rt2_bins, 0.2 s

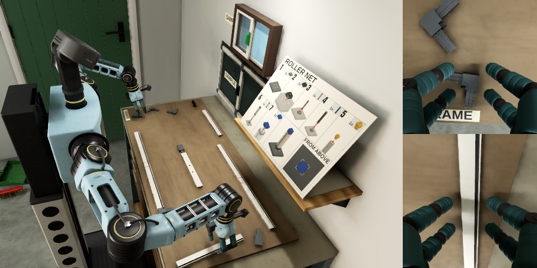R 429 -440 48, 0 0 -100, 12 -99 0, 38, tips 19 -27 131, 19 27 131, -19 27 131, -19 -27 131. L 333 442 54, 21 1 -98, 3 -100 0, 35, tips 19 26 131, 19 -26 131, -19 -26 131, -19 26 131. Base. Camera 119 -957 937, 31 74 -60, 94 -35 6

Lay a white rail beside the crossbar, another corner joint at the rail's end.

0 128 128 120 128 128 128 169 128 128 128 128 128 128 128 128 128 128 128 128 127 128 119 128 128 128 175 128 128 128 128 128 128 128 128 128 128 128 128 128 128 128
